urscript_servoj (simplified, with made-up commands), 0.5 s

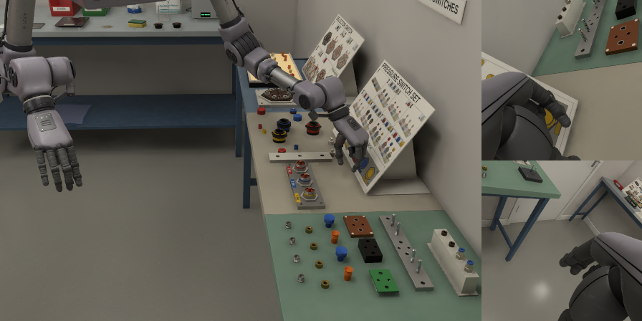R joints -22 12 135 7 -76 9, 351 -300 214, 0 0 -100, 100 0 0, 96, tips 15 -12 123, 26 105 124, 5 106 125, -16 106 122, -40 102 103. L joints 2 23 79 16 -45 11, 481 464 60, 0 1 -100, -98 -21 0, 20, tips 15 -22 125, 23 -71 126, 5 -43 74, -11 -40 66, -27 -38 59. Torso joints 694. Base. Camera 1361 -521 781, -72 49 -49, 56 83 1
right: servoj([-0.3764, 0.2102, 2.3565, 0.1151, -1.3262, 0.1519])
right: rq_move(0)
right: set_thumb([0.015, -0.012, 0.123])
right: set_index([0.026, 0.105, 0.124])
right: set_middle([0.005, 0.106, 0.125])
right: set_ring([-0.016, 0.106, 0.122])
right: set_little([-0.040, 0.102, 0.103])
left: servoj([0.0309, 0.4054, 1.3764, 0.2862, -0.7853, 0.1887])
left: rq_move(201)
left: set_thumb([0.015, -0.022, 0.125])
left: set_index([0.023, -0.071, 0.126])
left: set_middle([0.005, -0.043, 0.074])
left: set_ring([-0.011, -0.040, 0.066])
left: set_little([-0.027, -0.038, 0.059])
set_torso([0.694])
set_base([0.000, 0.000, 0.0000])

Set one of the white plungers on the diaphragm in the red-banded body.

right: servoj([-0.3761, 0.2074, 2.3564, 0.1120, -1.3263, 0.1493])
left: servoj([-0.3241, 0.7128, 1.5498, 0.6584, -0.5903, 0.0914])
left: rq_move(202)
left: set_ring([-0.012, -0.040, 0.065])
set_base([0.000, 0.000, 0.0002])
